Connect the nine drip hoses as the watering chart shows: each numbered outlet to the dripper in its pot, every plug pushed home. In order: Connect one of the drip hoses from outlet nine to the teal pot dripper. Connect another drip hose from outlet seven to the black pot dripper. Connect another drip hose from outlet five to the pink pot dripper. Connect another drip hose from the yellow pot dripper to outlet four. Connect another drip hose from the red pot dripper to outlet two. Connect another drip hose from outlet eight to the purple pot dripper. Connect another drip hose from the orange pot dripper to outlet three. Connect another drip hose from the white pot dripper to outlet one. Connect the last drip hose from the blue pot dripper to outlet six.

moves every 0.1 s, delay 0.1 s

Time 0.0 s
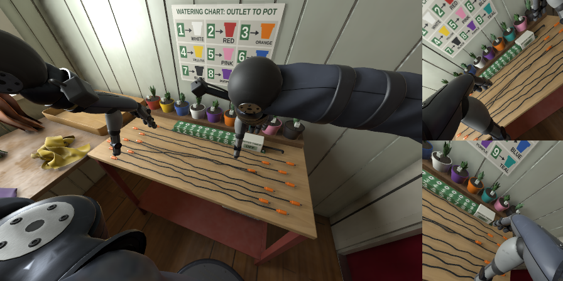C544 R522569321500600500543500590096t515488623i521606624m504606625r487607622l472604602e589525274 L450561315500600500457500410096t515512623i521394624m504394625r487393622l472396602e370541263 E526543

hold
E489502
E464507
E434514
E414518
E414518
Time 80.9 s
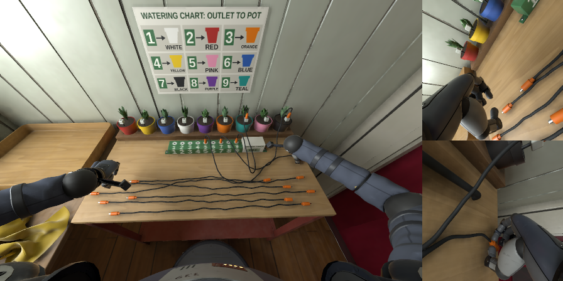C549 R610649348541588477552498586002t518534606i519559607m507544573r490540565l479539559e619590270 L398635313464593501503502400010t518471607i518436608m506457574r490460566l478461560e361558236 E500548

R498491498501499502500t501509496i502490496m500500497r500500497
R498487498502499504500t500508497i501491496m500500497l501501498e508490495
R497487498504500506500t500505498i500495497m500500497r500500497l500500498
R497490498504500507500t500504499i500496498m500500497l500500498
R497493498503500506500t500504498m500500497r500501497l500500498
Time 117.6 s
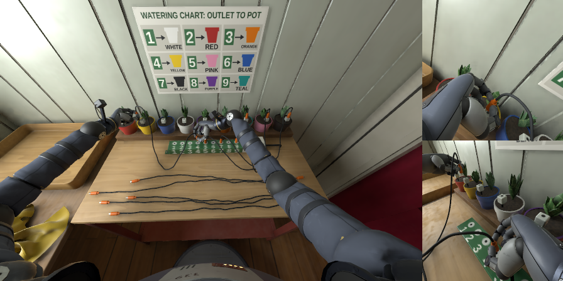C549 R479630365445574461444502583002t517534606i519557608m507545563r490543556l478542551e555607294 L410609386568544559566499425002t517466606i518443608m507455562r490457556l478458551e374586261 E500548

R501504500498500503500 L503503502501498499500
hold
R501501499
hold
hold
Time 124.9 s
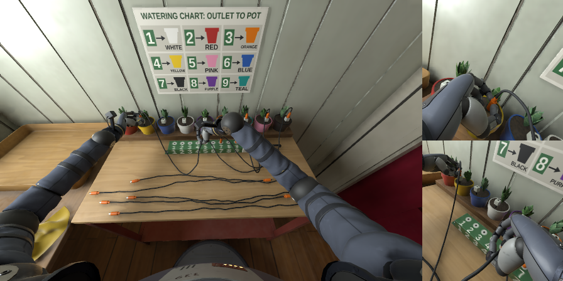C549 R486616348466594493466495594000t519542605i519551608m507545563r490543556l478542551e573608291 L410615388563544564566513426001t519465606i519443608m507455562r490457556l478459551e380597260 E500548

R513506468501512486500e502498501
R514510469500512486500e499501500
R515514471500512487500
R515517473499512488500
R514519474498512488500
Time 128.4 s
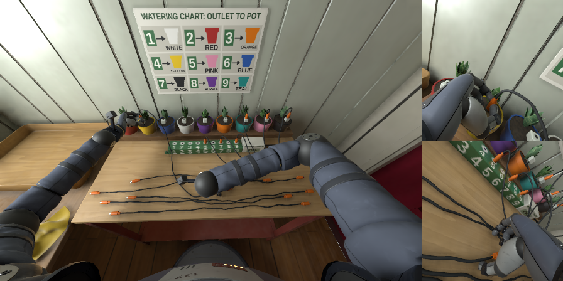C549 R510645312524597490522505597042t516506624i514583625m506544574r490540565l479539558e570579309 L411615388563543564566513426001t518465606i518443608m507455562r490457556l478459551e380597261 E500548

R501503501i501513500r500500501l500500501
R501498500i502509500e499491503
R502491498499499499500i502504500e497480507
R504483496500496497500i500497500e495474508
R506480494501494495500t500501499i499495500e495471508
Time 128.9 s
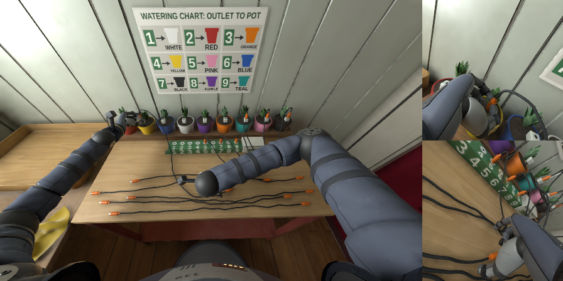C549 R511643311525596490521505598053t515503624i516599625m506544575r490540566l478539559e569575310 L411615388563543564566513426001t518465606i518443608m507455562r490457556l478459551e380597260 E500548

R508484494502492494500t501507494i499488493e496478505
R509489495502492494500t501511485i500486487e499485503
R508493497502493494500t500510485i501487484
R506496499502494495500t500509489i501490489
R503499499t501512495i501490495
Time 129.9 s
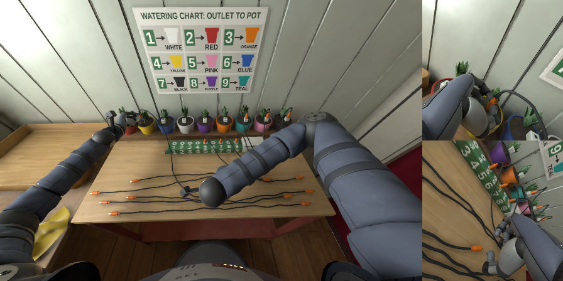C549 R516634308538593500505498600016t517525606i517570607m506544574r490540566l479539559e567563313 L411614388563543564566513426001t518465606i518443608m507455562r490457556l478459551e380597261 E500548

Rt501503500i501496500m500500501r500500501l500500501
Rt500502499r501500500
Rt501506498i501495498m500500497r500500497l500500498
R500501501500499499500t500501500i499500500m499500500r500500499l500500499 Lt498487492i503514491
R501504500500495497500t500502499i500496499m500500499 L499502501t500497498i501504498
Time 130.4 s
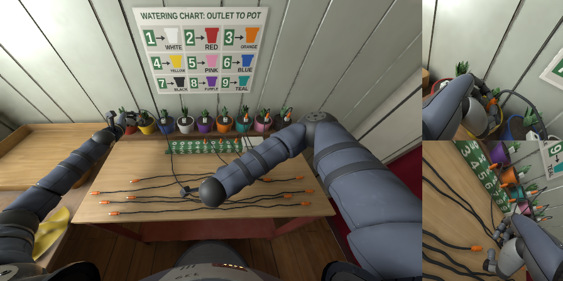C549 R516634308538593500505498600008t517530605i518563606m507544573r490540565l479539559e567563313 L411614388563543564566513426001t518465606i518443608m507455562r490457556l478459551e380597261 E500548

R501507500500490494500t500499501i499502501m500500502r500500501l500500501 Lt500501500i500499500
R501509499500488493500m500500501r500500501 Lt500502500i500497500
R501510499500488492500 Lt499503500i499496500
R502511499501487492500 Lt499505501i499494500m500500501r500500501l500500501
R502512499502487493500 L498498499t499506501m500501505r500500503l500501504
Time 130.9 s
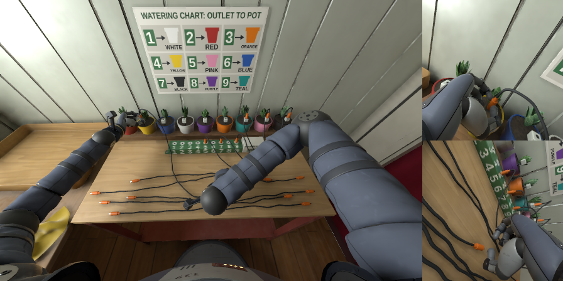C549 R518638308548587509485498599009t517529606i518565607m506544574r490540566l479539559e564563313 L411615388563544564566513426006t518468606i518439608m507455562r490457556l478459551e380597260 E500548

R502513498501489494500 L494496494t500502500m500502507r500501504l501503504
R501513498501491494500 L488494489498501501500m500502507r500502506l501502505
R501514499501493496500e490503500 L484490484495504503500m500500506r500501504l500500503
R501514499501495498500e494504500 L481486481492507505500m500500505r500499503l500500503
R500511500e498510498 L482487479490508508500r500500502
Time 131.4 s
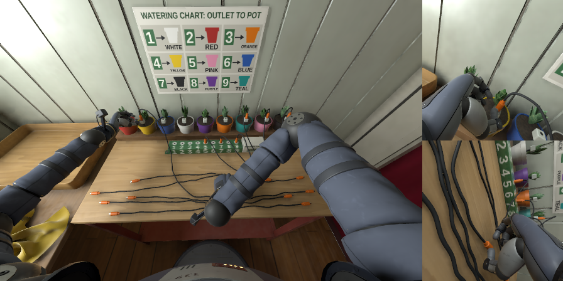C549 R519646308554581520467499594009t517529606i518565607m506544574r490540566l479539559e558564314 L405612382564549559563511423010t517471606i517435608m507457572r490459563l478461557e374589257 E500548

R500509500t500505500i500495500e502511498 L484489476489507510500r500500502l501500502
R501505500500500500500e502508498 L488493473489507511500
R501501499e502501500 L491495471489507512500r500501501
R500496499499500501500i501496501 L492497470490507513500r500501501l500500501
R500491499499500503500i501496500 L493498470491507514500
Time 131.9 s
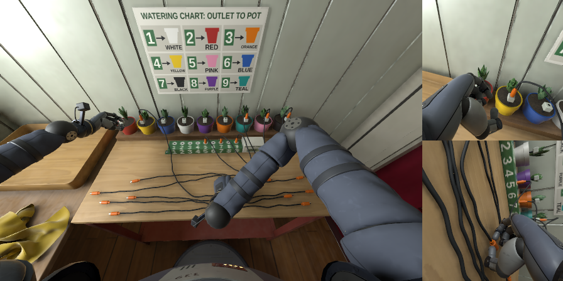C549 R519648308555581522466498594004t517534606i518561607m506543574r490540566l479539559e558568313 L398609369559569541552506415010t517471606i517435608m507457574r490459565l479461559e364566250 E500548

R498487498498500505500i500495500 L494499470492507515500r500500501
R497488498497500507500t500500499i500498498 L494499469492507515500
R497490498497500507500t501505497i501495497m500500497r500500497l500500498 L494500469492507514500
R497493499498500506500t502510494i502492494l501500497 L494502469493506514500
R498496499t501509495m500500497r500500497 L493505469494506515500
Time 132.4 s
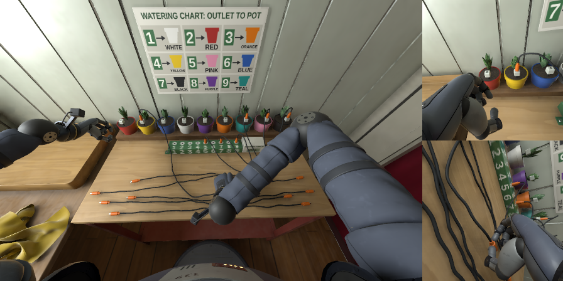C549 R517643307545587518466499594002t518534605i519558607m506544573r490540564l478539558e564564313 L393609349539590520538505408010t517471606i517435608m507457574r490459566l478461560e362558240 E500548

R500499499500500501500t501510496i502490495m500500497r500500497l501501497 L493507469494507515500
Rt500506498i501493497m500500497r500500497 L494508469494506515500
Rt500504499i500495498m500500497r500500497l500500498 L494509469494506516500
Rm500500497r500500497l500500498 L494511469495507516500
Rm500500497l500500498 L494513469496507515500
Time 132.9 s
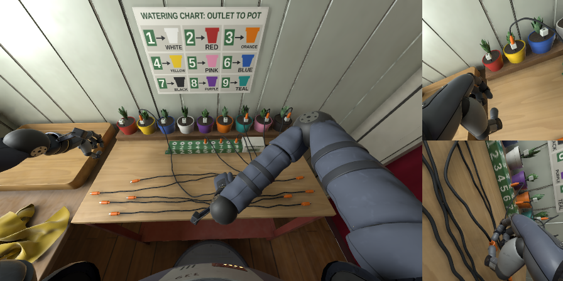C549 R517642306544588517466498594001t518534606i519558608m506544568r490540560l479540554e566563313 L388614331512599507525504403010t517471606i517435608m507457574r490459566l478461560e361550230 E500548

Rm500500497r500501498l500501498 L494514468496506515500
L493515468496506516500
Rm500501498r499501498l500501499 L493518469496506516500
L494520470497506516500
L495523471498506515500
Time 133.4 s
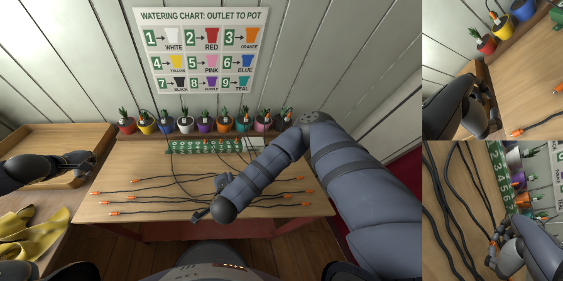C549 R517642306544588517466498594002t518534606i518558608m506544564r490541557l478541552e565563313 L383623313482598500512502401010t517471606i517435608m507457574r490459566l478461560e362543223 E500548

Rm500501499r500502499l500501499 L495525474498506513500
L497524482499504509500
L498521489499502505500
L500512495
L500503499500500501500
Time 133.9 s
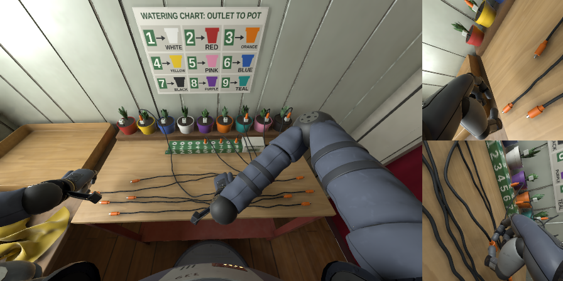C549 R517642306544588517466498594002t518534606i518558608m506545563r490543556l478542551e566563313 L381635302465594500504501400010t517471606i517435608m507457574r490459566l478461560e362542223 E500548

hold
hold
hold
R497486504498499505500
R493471509497498509500e520474499
R487464515496498510500t500503499i501496498e522468498 Le500499500
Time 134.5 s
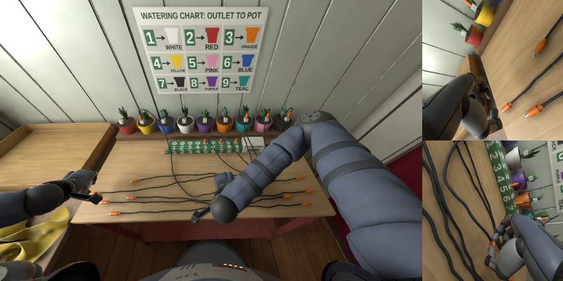C549 R516640307541590516465499594002t518534606i518558608m506545563r490543556l478542551e568561313 L381635302464593500504502400010t517471606i517435608m507457574r490459566l478461560e362543223 E500548

R480462521495497510500m500499501r500500501l501499501e521470496 Le500503498
R476463526495496510500e517473495
R473466529496495509500m500499502
R471470531496495508500r500500501l500500501
R470475533496495509500
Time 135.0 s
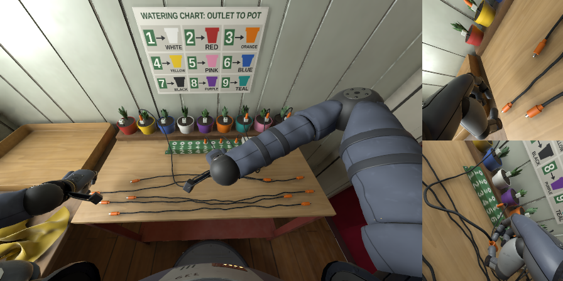C549 R504620319523597511459500591002t517534606i519558608m506544564r490543557l479541552e577546311 L381635302464593500504502400010t517471606i517435608m507457574r490459566l478461560e362543223 E500548

R469481535495495510500t501504498i501495497m500501499
R468488537495494510500t501505498r500500499l500500499e494499501
R468495539494494510500i501494497e490505503
R470499541494494510500t501506497m500500499e489512504
R477501546493493511500i501493496
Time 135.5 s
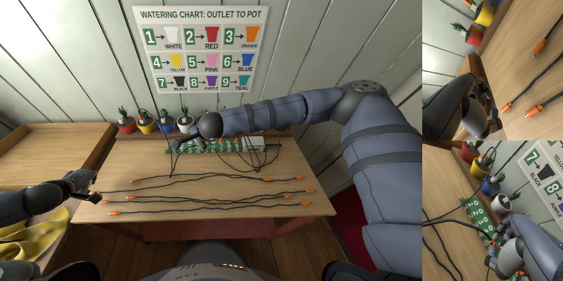C549 R485610338505600502450501586002t518534606i519558608m506545564r490542557l478541552e575544312 L381634302464593500504502400010t517471606i517435608m507457574r490459566l478461560e362543222 E500548

R486502548492492512500t500507497r500501499
R495506543491493514500
R502513535490495514500
R505521522489498515500
R504526510489499515500
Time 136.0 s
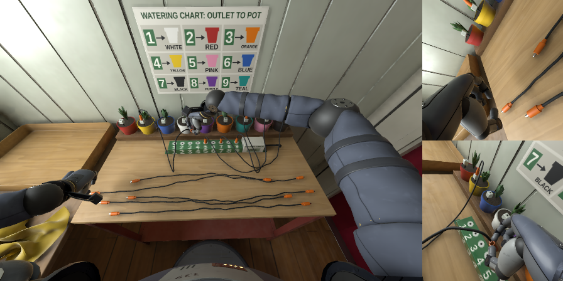C549 R477613361483597484439502579002t517534606i518558608m506545563r490543556l478541551e572556313 L381635302464593500504502400010t517471606i517435608m507457574r490459566l478461560e362543222 E500548

R505527505489500515500
R504524503488501515500t501505498i501494497
R504521502489501514500t501503499i501496498
R503518502490500513500m500500501r500499501l501500501
R503515502491500511500m500499502r500499502
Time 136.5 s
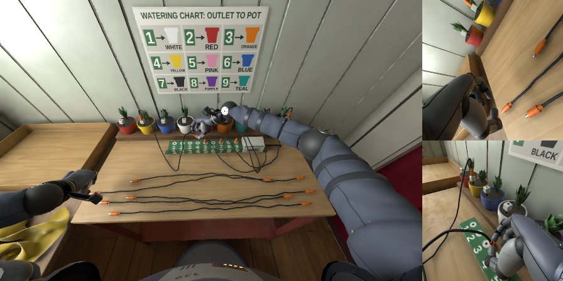C549 R478625364457583464438502579002t517534606i518558608m506545563r490543556l478541551e573576309 L381634302464593500504502400010t517471606i517435608m507457574r490459566l478461560e362543222 E500548

R502513501492501509500
R502510501493501508500
R502507501495500506500
R501503501498500503500
R500501500
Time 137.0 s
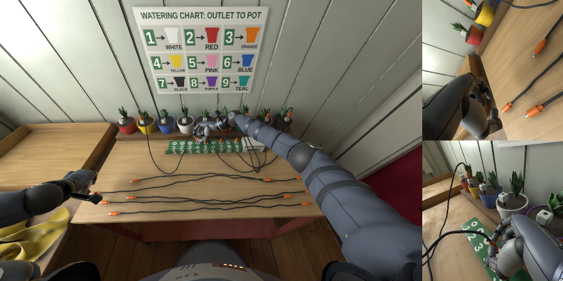C549 R479631365444569453438503578001t518534606i519558608m506544565r490542558l479541552e569586306 L381634302464593500504502400010t517471606i517435608m507457574r490459566l478461560e362543222 E500548

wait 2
Rl500500501
hold
Rt500504499
R501499500i500495498l500500499
Rr499500499
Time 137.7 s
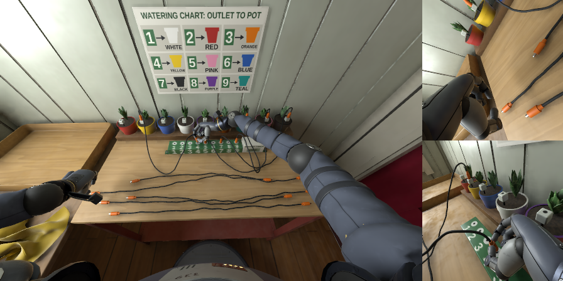C549 R479631365444568453438503579001t517534606i519558608m506544565r490542558l478541553e569587306 L381635302464593500504502400010t517471606i517435608m507457574r490459566l478461560e362543222 E500548

Rt501504498i501495497m500501499
hold
R499500500
R498502499500500502500
R498504498500500503500
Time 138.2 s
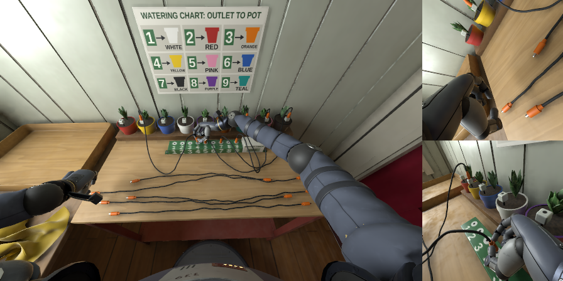C549 R479631365444568453438503579002t518534606i519558608m506545564r489542557l478541552e569587306 L381634302464593500504502400010t517471606i517435608m507457574r490459566l478461560e362543222 E500548

R499505498
R499505499
R500505500t500505498r500501499
R501504501t500506498i501494497m500500499l500501499
R502504502502500500500i501493497
